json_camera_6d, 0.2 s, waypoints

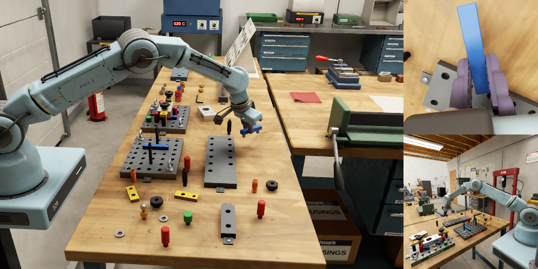R 157 -24 1230, 28 76 59, 56 37 -74, 15. Base. Camera 600, 2 -89 -45
{"arm": {"position": [0.157, -0.024, 1.230], "rotation": [0.782, -0.534, 0.322, 0.558, 0.370, -0.743], "gripper": 0.015}, "base": [0.000, 0.000, 0.000]}

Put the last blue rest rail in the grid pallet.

{"arm": {"position": [0.119, -0.036, 1.206], "rotation": [0.590, -0.631, 0.505, 0.782, 0.288, -0.553], "gripper": 0.000}, "base": [0.000, 0.000, 0.000]}
